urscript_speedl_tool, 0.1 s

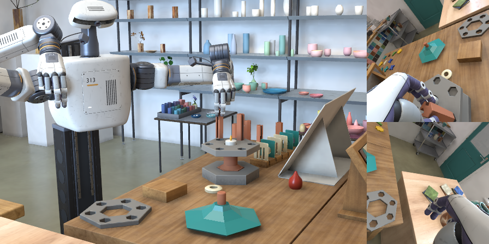R -356 228 1401, 0 100 0, 29 0 -96, 67, tips 15 6 124, 24 88 125, 7 88 126, -10 41 66, -21 39 59. L 119 328 1713, 0 100 -1, -4 1 100, 19, tips 15 -29 124, 24 -61 125, 6 -64 125, -10 -42 56, -22 -42 51. Base. Camera 547, 0 21 98, 100 2 0

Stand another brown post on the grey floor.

speedl(in_tool([0.000, 0.000, 0.000, 0.00, 0.00, 0.00]), a=5) # right
rq_move(75) # right
set_thumb([0.000, 0.000, 0.000]) # right
set_index([0.000, 0.000, 0.000]) # right
set_middle([0.000, 0.000, 0.000]) # right
set_ring([0.000, 0.000, 0.000]) # right
set_little([0.000, 0.000, 0.000]) # right
speedl(in_tool([0.000, -0.001, 0.020, 0.00, 0.00, 0.00]), a=5) # left
rq_move(244) # left
set_thumb([0.000, 0.000, 0.000]) # left
set_index([0.000, 0.000, 0.000]) # left
set_middle([0.000, 0.000, 0.000]) # left
set_ring([0.000, 0.000, 0.000]) # left
set_little([0.000, 0.000, 0.000]) # left
set_base([0.000, 0.000, 0.00])
